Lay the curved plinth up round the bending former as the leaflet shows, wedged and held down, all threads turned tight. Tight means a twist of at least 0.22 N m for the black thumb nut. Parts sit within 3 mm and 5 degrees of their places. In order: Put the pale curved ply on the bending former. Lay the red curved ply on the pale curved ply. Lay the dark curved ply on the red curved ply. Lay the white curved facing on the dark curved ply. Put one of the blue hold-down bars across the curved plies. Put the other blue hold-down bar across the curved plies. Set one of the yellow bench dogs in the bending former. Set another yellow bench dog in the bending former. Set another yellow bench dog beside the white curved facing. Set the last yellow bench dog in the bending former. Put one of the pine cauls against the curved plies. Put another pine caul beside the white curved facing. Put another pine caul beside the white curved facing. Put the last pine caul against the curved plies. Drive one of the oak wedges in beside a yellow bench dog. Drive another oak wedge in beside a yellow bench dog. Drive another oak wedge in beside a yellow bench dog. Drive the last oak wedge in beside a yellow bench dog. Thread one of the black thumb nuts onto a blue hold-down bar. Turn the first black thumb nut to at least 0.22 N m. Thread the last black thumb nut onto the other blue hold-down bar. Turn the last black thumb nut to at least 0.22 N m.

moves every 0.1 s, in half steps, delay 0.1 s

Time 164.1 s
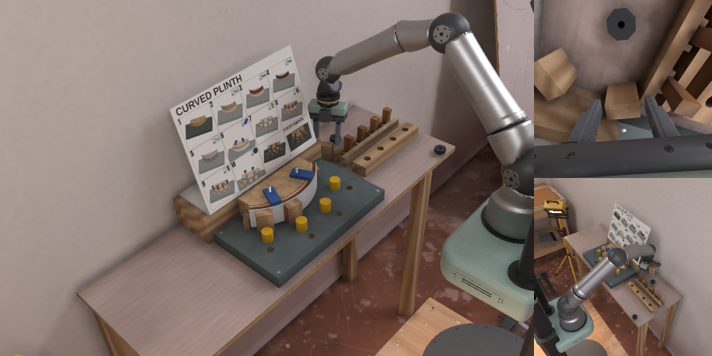C538 R527762618496599486595500470053e600662588

hold
hold
R500500500
hold
R500500500500500500460
R500500500500500500460
R500500500500500500460
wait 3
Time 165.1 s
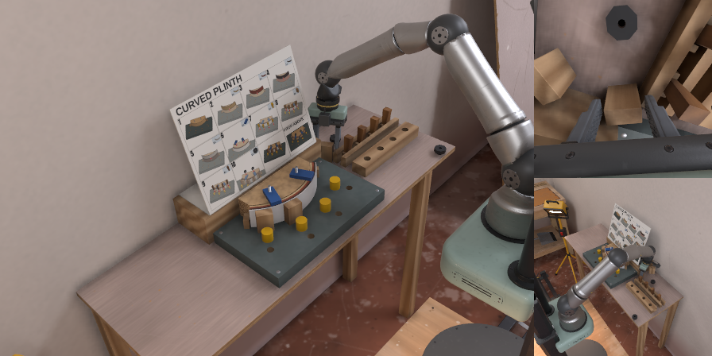C538 R527763618496599486595500469052e599662588

R500500500500500500460
R500500500500500500490
R500496500500500500490
R502478498500504500490
R505452497502510500500
R513424494500524500500
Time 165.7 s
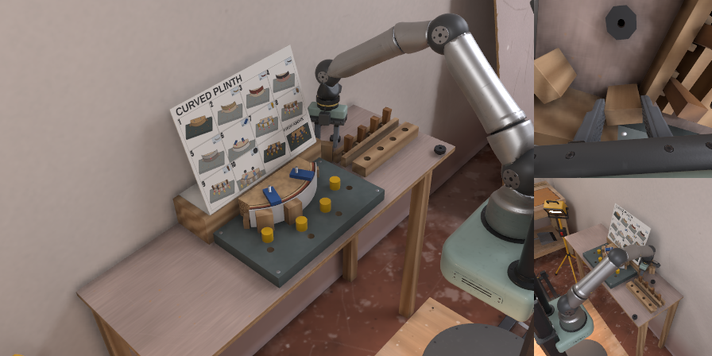C538 R527761618496599487595500468043e600661588

R521408486498540500500
R522412457498554498500
R511432429500564500500
R502466403500566500500
R496496389498564500500
